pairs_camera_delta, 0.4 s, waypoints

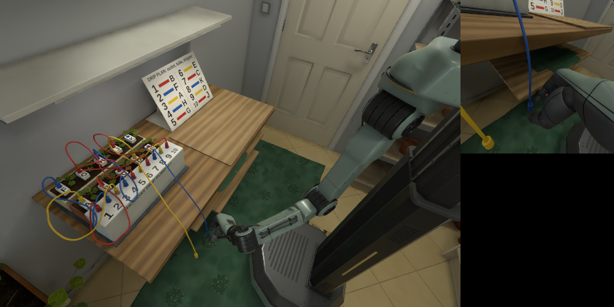R -81 353 989, -50 63 59, -3 -70 71, 13, tips 20 34 149, 21 79 150, 8 52 90, -13 48 80. Base. Camera 1613, 9 -69 -72

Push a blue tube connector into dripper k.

position x=-13 y=+2 z=+3 rotation rx=+0.4 ry=+0.3 rz=-1.0 grip=-3 thumb thumb_x=+0 thumb_y=+2 thumb_z=+0 index index_x=+0 index_y=-1 index_z=+0 middle middle_x=-1 middle_y=+0 middle_z=+0 ring ring_x=+0 ring_y=+1 ring_z=+0 | base forward=+0 left=+0 turn_left=+0.0
